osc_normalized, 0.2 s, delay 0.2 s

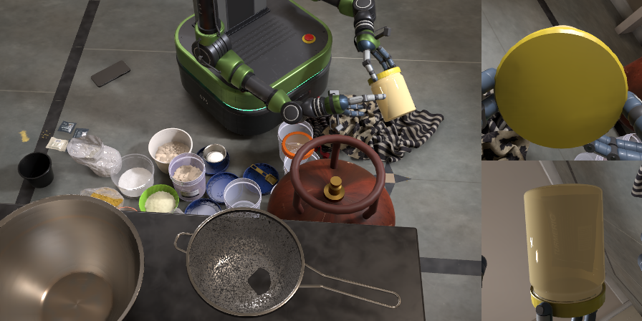R 528 31 310, 46 86 -22, -47 3 -88, 126, tips 0 -75 145, 12 74 146, -12 74 147. L 485 132 335, 85 -21 -49, 7 -87 49, 97, tips 0 56 145, 12 -58 146, -12 -57 146. Camera 1228 -1002 1708, -47 35 -81, 64 77 -4

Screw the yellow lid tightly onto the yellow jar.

[0.000, 0.000, 0.000, 0.000, 0.000, 0.000, -1.00, 0.000, 0.000, 0.000, 0.000, 0.000, 0.000, 0.000, 0.000, 0.000, 0.002, 0.000, 0.003, 0.002, -0.004, 0.000, -0.30, 0.000, 0.000, 0.000, 0.000, 0.000, 0.000, 0.000, 0.000, 0.000]
